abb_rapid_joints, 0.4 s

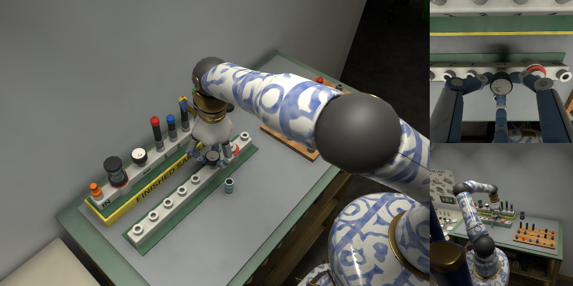R joints -60 49 -59 94 46 64 103, 523 182 81, 1 0 -100, -42 -91 0, 31, tips 0 -23 146, 20 12 146, -21 12 146. Torso joints 525. Base. Camera 123 523 770, 48 -42 -77, -66 -75 -1
MoveAbsJ [-60.1,49.0,-58.8,94.2,46.1,63.7,103.2], vmax, fine, tool0;
g_MoveTo 30.6;
Set_thumb [0.0,-23.1,145.7];
Set_index [20.1,11.6,146.1];
Set_middle [-20.7,11.5,146.2];
Set_torso [524.9];
Set_base [0.0,0.0,0.0];

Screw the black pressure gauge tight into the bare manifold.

MoveAbsJ [-60.2,48.7,-58.9,94.3,46.0,63.7,103.1], vmax, fine, tool0;
g_MoveTo 33.8;
Set_thumb [0.0,-24.4,145.9];
Set_index [21.7,12.7,146.6];
Set_middle [-22.4,12.7,146.8];
